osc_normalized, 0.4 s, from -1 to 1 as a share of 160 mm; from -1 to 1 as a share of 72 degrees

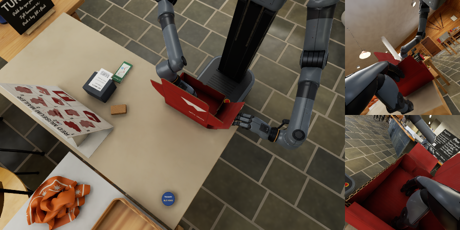R 532 -17 818, 0 0 -100, -6 100 0, 73, tips 17 1 124, 28 91 125, 6 90 124, -17 92 121. L 510 273 871, 14 -68 -72, -15 70 -69, 64, tips 17 -7 124, 27 -87 125, 6 -87 124, -16 -87 121. Base. Camera 930 245 1821, -26 -24 -93, -61 79 -4

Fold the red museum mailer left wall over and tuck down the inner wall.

[0.000, 0.000, 0.000, 0.000, 0.000, 0.000, -0.52, 0.000, 0.000, 0.000, 0.001, 0.006, 0.000, 0.000, 0.000, 0.000, 0.000, 0.000, 0.000, 0.035, -0.346, 0.130, -0.091, -0.016, -0.087, -0.32, 0.000, 0.000, 0.000, 0.000, 0.000, 0.000, 0.000, 0.000, 0.000, 0.000, 0.000, 0.000, 0.000, 0.000, 0.000]
